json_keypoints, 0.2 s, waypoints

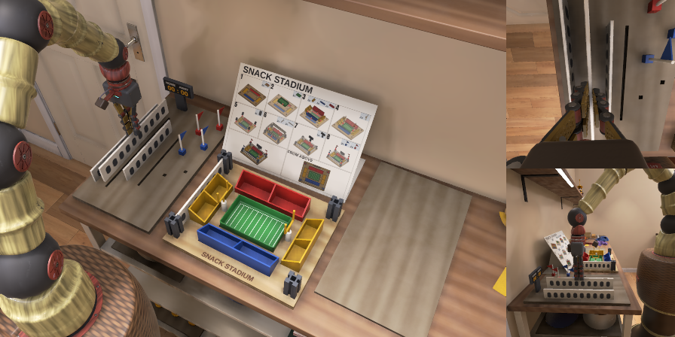R 563 261 112, 0 0 -100, 6 -100 0, 5. Base. Camera -91 -569 1085, 55 34 -76, 51 -86 -1
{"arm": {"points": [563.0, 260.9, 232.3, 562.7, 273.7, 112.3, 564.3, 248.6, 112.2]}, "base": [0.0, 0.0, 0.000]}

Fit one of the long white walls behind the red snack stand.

{"arm": {"points": [566.5, 245.2, 269.0, 565.8, 255.2, 149.0, 568.0, 235.3, 149.0]}}
